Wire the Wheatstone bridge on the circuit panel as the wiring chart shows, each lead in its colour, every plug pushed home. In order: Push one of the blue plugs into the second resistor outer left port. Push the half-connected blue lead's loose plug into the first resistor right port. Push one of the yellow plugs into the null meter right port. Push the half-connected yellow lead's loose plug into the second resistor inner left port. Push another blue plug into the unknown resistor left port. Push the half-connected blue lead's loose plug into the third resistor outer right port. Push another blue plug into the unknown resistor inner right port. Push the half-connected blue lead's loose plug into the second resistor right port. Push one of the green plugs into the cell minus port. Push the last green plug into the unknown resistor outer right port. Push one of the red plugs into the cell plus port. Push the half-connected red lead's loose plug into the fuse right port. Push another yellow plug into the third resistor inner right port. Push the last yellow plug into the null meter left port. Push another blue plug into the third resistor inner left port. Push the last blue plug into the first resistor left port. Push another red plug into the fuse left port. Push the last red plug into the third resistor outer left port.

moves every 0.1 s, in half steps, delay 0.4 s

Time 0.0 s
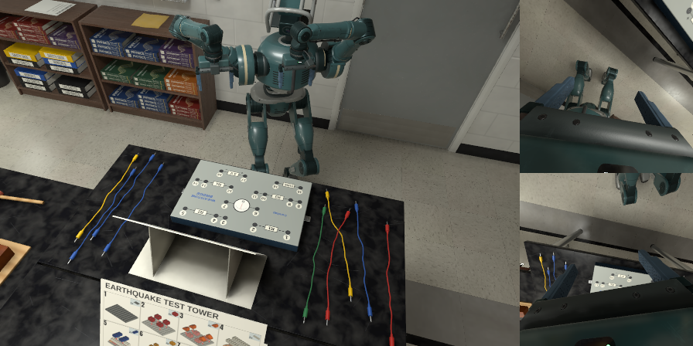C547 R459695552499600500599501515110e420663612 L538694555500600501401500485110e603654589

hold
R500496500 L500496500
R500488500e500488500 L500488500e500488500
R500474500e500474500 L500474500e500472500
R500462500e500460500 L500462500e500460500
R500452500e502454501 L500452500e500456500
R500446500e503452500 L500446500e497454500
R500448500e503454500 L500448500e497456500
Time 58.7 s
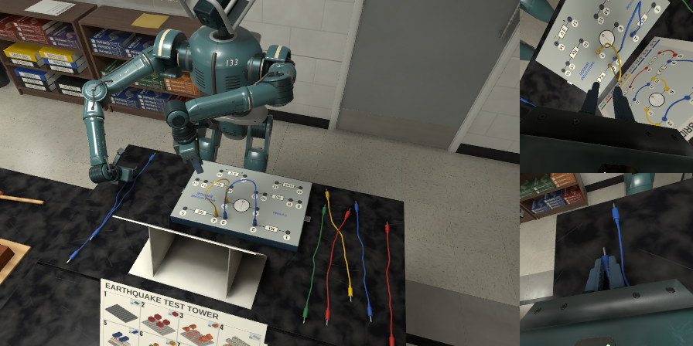C547 R371765504520569569596500472012e350688529 L454699445520598502513500401025e512644472

R573416479464490508500e482440517
R589432474456486509500e492444504
R603450472451486509500
R607464470450486507500
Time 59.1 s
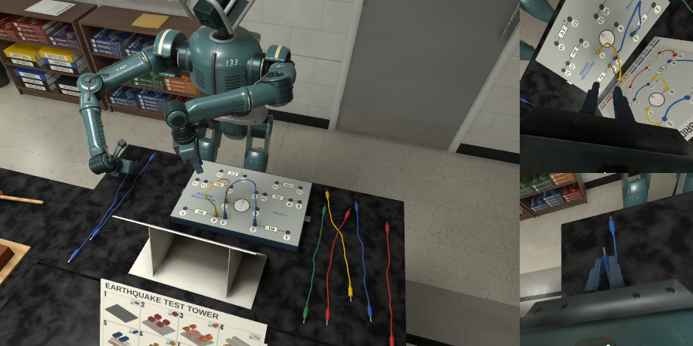C547 R377750502517576563596500474011e346679533 L454699445520598502513500401025e512644472

R610472470450486507500
R613480469448486506500
R612486471448486503500
R613490469449484502500e548482446
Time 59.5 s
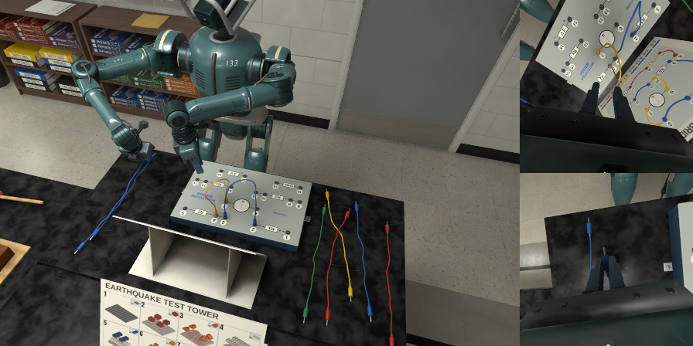C547 R397739496506594535599500484011e346670532 L454699445520598502513500401025e512644472

R613496469449484502500e561484438
R613498469447486501500
R614500470447486498500
R615502469448484496500
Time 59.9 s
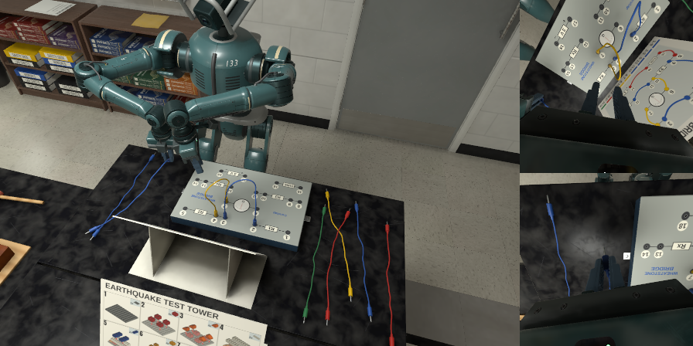C547 R420735490499600498600500494011e354666522 L454699445520598502513500401025e512644472

R615506469448484496500
R613510469449486495500
R606516472455488494500
R595524476464490495500
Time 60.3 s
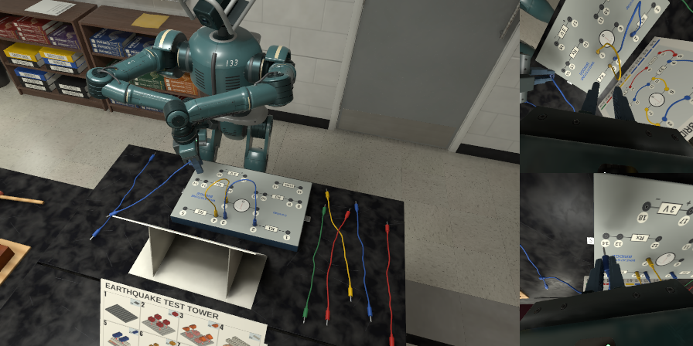C547 R444735483502592461600500505011e371666508 L454699445520598502513500401025e512644472

R570534480477494498500
R544542485
R522542491 L500500500
R508536496500500500500
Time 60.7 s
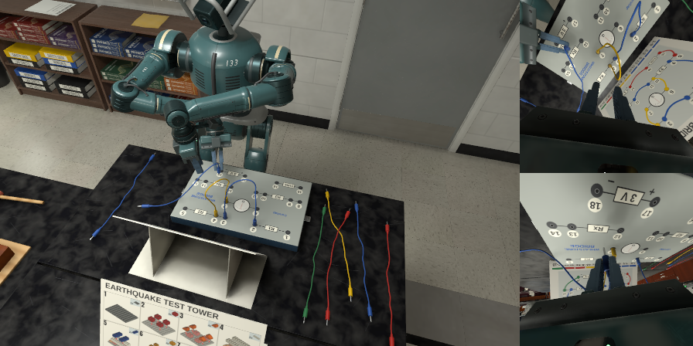C547 R467738478510575435599500514011e392673499 L454699445520598502513500401025e512644472

R501520498
R498508499
hold
hold
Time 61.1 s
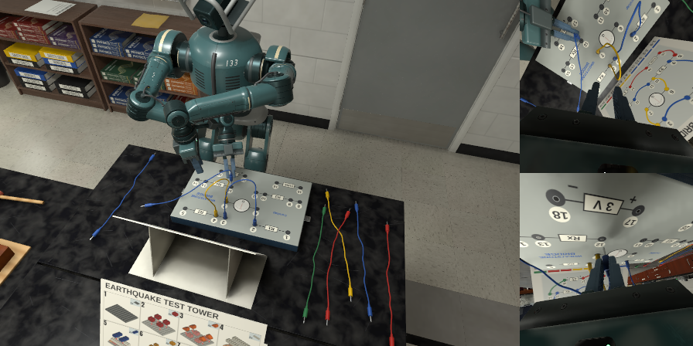C547 R473746476511572431599500515011e400679498 L454699445520598502513500401025e512644472

hold
hold
hold
R497504500
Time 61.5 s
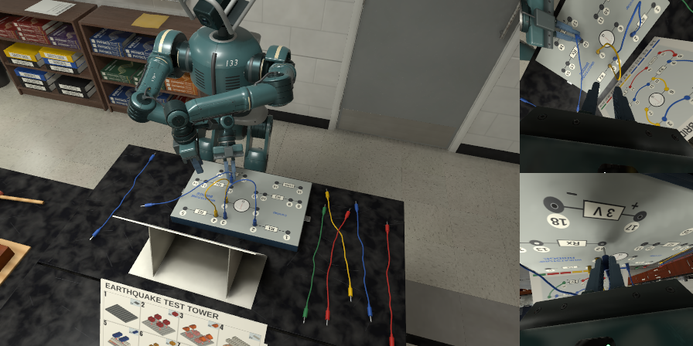C547 R473747476511572432599500515011e400680498 L454699445520598502513500401025e512644472

R496508499
R496512499
R498510499
R500510500
R502508501
